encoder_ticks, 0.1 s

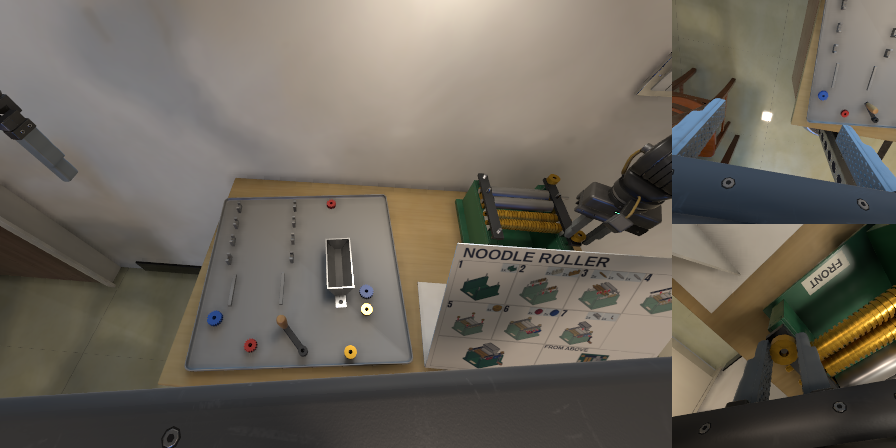R joints 109 74 -124 102 -74 2 -28, 415 -546 147, 0 0 -100, 57 82 0, 24. L joints 151 50 -135 118 -80 34 135, 421 400 396, 0 0 -100, -17 -98 0, 110. Torso joints 804. Base. Head -3 56. Camera 121 -4 668, 56 -3 -83, -5 -100 0
3293,2886,635,3211,1210,2070,1729,24,3764,2620,512,3386,1138,2432,3589,110,804,0,0,2048,2012,2685

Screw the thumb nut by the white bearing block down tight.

3292,2886,636,3210,1211,2071,1733,37,3764,2620,512,3386,1138,2432,3590,110,804,0,0,2048,2012,2685
